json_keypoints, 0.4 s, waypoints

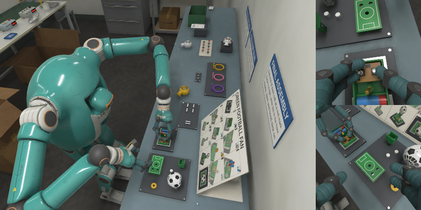R 408 -215 153, 41 50 -77, 77 -64 -1, 68, tips 0 -43 146, 12 42 146, -12 42 146. L 454 -29 51, 8 -54 -84, -97 14 -18, 20, tips 0 20 146, 12 -13 146, -12 -21 147. Base. Camera 618 -634 936, -20 67 -72, 97 23 -6
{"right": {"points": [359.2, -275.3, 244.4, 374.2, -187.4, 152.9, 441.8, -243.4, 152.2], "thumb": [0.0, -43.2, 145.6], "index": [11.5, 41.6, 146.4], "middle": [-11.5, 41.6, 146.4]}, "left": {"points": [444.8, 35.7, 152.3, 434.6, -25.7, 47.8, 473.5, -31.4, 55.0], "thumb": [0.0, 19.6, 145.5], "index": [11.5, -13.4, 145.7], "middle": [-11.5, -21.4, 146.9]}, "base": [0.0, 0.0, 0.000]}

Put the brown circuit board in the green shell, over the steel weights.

{"right": {"points": [353.1, -233.3, 237.6, 389.3, -147.4, 139.8, 447.2, -256.8, 143.6], "thumb": [0.0, -60.8, 145.6], "index": [11.5, 60.3, 146.6], "middle": [-11.5, 60.3, 146.6]}, "left": {"points": [445.0, 35.8, 152.6, 432.8, -25.4, 47.8, 475.7, -31.7, 55.7], "thumb": [0.0, 22.4, 145.5], "index": [11.5, -15.9, 145.7], "middle": [-11.5, -24.2, 147.0]}, "base": [-0.1, 0.0, 0.000]}
